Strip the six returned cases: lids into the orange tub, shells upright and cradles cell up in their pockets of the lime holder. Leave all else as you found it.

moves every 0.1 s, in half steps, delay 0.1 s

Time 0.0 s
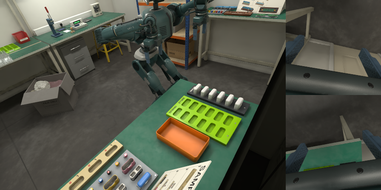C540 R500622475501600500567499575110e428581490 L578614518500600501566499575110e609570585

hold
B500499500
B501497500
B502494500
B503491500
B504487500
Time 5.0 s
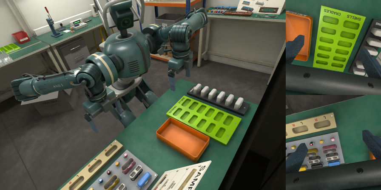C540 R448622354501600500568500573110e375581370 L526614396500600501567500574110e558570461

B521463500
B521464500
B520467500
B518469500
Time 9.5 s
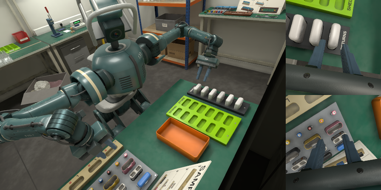C540 R454628327529593522581464546036e367593334 L560646440459579455426500568032e550604532

R585498542547532477500
R590490547551532481500e532546472
R593486552556530486500e537540471 Le500498500
R589480553557526490500e543530470
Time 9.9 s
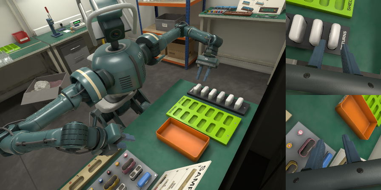C540 R471628336550576542580441510036e372604329 L560646440459579455426500567032e550604532

R589474555558524496500e551520466 L500500500
R586472558557522502500e555516468
R582470558554520509500e561508469
R573474558551518513500e556496472
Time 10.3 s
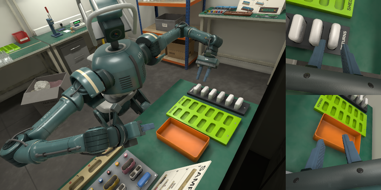C540 R490623348561553559577443471036e383609322 L559646440459579455426500568032e550605532

R566480553546516516500e559490475
R560484550542514519500e555486478
R553486545538512520500e549478481
R546492539532512521500e544474484
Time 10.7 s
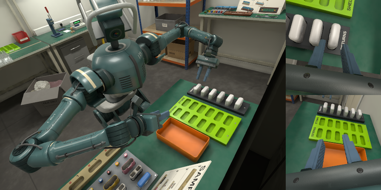C540 R504618359563539567578466447036e395607317 L560646440459579454426500568032e550604532

R540494531526512522500e540478487
R533498527522512518500e533478492 Le500498500
R526502522517510515500e528478495
R519502515512508512500e518480497
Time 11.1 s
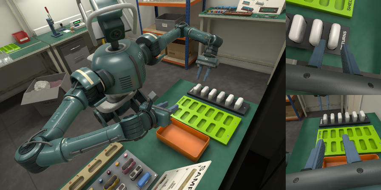C540 R513617366563534569576490436036e404602314 L559646440459579455426500568032e550605532

R512502508508504509500e512486498
R507502505505502505500
hold
hold
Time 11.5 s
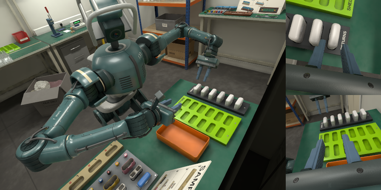C540 R516618369564534569574500433036e407599314 L559646440459579455426500568032e550605532

hold
L495530495
L488556488
L486560488
L490546492
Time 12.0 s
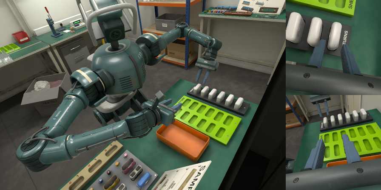C540 R516618369564534569574500432036e407599314 L558651438459579455426500567032e551605531

L495528497
L498510498500500500468
hold
hold
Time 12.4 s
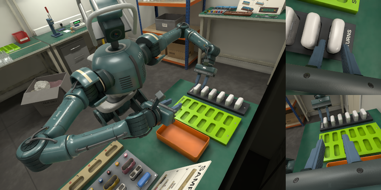C540 R516618369564534569574500432036e407599314 L557658437459579454426500568031e551605530

hold
hold
hold
R513506514 L500466500
R523512524e530514495 L499432494
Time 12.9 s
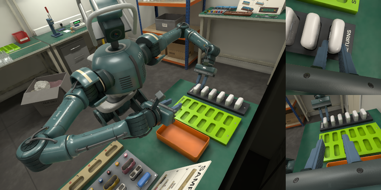C540 R516618369564534569574500432036e407599314 L557658437459579455426500568021e551605530

R518510521 L487414472496500503500
L470422446493500507500
L455444417488500512500
L445468396484500515500
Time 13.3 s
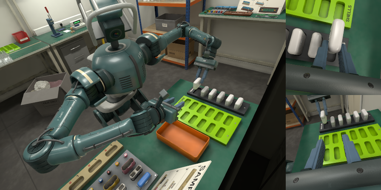C540 R519619372564534569574500433036e412601313 L554643432457577453426500568021e554603528

L441480385484502515500
L439482385484500513500
L441484387482500513500
L442484391482500513500e541490413
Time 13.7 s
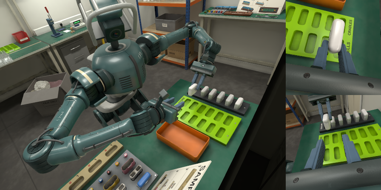C540 R519619372564534569574500432036e411601313 L543637410450568446427500568021e565600513

L447486400486500513500e535488412
L456486414488498510500e525492424
L465490431490498510500
L474494448491500508500
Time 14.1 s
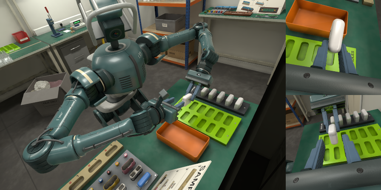C540 R519619372564534569574500432036e411601313 L533634391445558441427500568021e572598496

L486496470
L494498489
hold
hold
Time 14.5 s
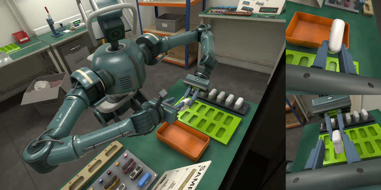C540 R519619372564534569574500432036e411601313 L528633382442553438427500568021e574598489

R519516513498502500500
R535530526
R541532535
R536524532
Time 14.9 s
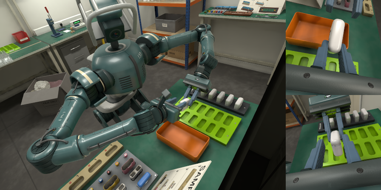C540 R522622375564535569573499432036e416601313 L528633382442553438427500568021e574598489

R530518529 L500500500
R523514524
R512508512
R505502503500500500464
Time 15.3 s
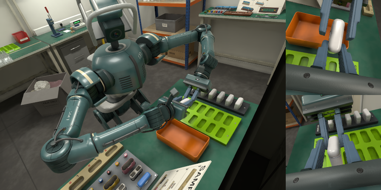C540 R529627381564535569573499432036e425602313 L528633382442553438427500568021e574598489

hold
hold
hold
hold
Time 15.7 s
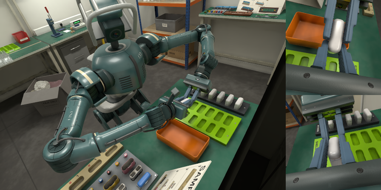C540 R529627382564535569574499432023e426602313 L528633382443553438427500568021e574598489

hold
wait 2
L498500500500500500510
L498500500500500500508
hold
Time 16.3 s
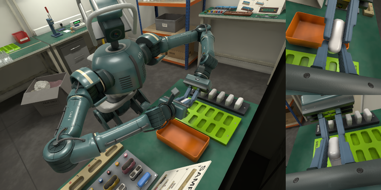C540 R529627381564535569574499432022e426602313 L528633382443553438427500568026e574598489

hold
L498502498495500505500
L493508493484500515500
L490510490477500520500
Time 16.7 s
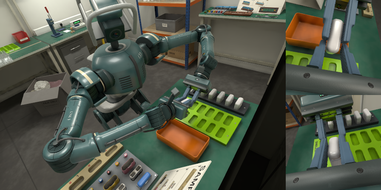C540 R529627381564535569573499432022e426602313 L528633381441550436427500568029e574599489

L492512487476500523500
L492508489479500518500
hold
L500500498496500503471
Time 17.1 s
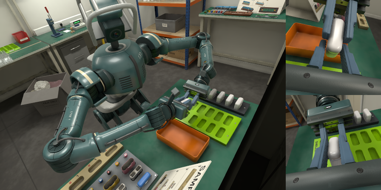C540 R529627381564535569573499432022e426602313 L526635379436531430427501568029e573610491

hold
hold
hold
R500496500
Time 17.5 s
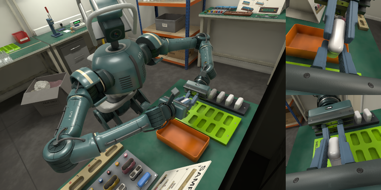C540 R529627382564535569574499432022e426602313 L526635379436531430426500568021e573612491

R502492502
R505486503
R505478507
R508468509
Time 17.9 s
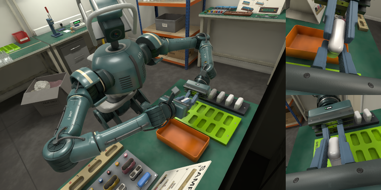C540 R530626382564535569573500432022e426601313 L526634379436530430426501568021e573612491

R510462512 L496510501504500499500
R505476507
R503488504
hold
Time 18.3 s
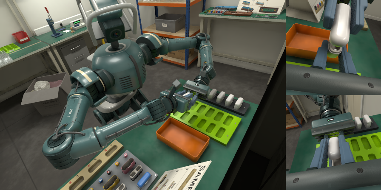C540 R531620383564535569573499432022e428597313 L526635379436531430427500568021e573611491

R500500500
hold
R486490488498500502500
R464472468496500503500
R437466446493500505500e421478500
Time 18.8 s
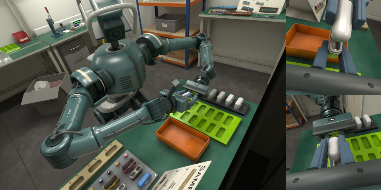C540 R529618382564536568573500432022e427597313 L526635379436531430426500568021e573611491

R418478429489500508500
R421516431484498515500
R440570450478498522500
R467612473472498527500
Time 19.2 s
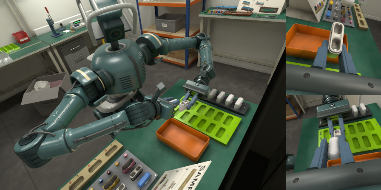C540 R514618368560546565573499432022e409594314 L526635379436531430426500568021e573611491

R488626492471498530500
R496622501470500528500e546486496
R498610502474500523500e553480499
R498590502479500520500
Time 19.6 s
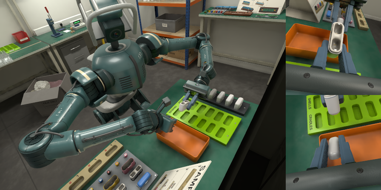C540 R511643367549569554574500433022e413594313 L526635379436531430426500568021e573611491

R500574500482500515500
R500550500488500510510
R500522500495500505508
R500504500
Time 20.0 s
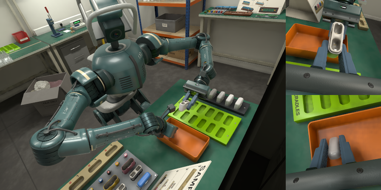C540 R511656367541579546575500434028e421592313 L526635379436531430426500568021e573611491

hold
hold
hold
hold
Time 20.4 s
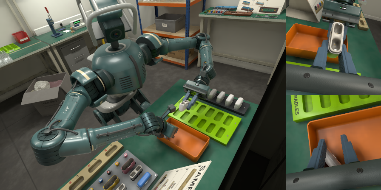C540 R511656367541579546575500433030e422592313 L526635379436531430426500568021e573611491

hold
R500454500509500492500
R500406498518500485500
R499374496522500478500
